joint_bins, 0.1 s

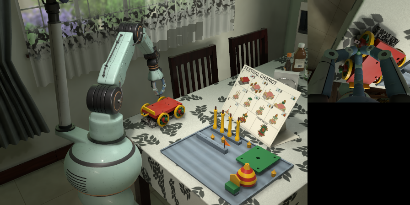R joints -17 47 77 -14 53 131, 558 138 103, -2 -17 -99, -26 -95 17, 7, tips 0 -12 146, 9 6 146, -11 6 146. Torso joints 286. Base. Camera -853 -871 961, 71 53 -47, 57 -82 -6

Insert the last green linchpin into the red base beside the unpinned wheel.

128 128 128 128 128 128 0 128 128 128 128 128 128 128 128 128 128 128 128 128
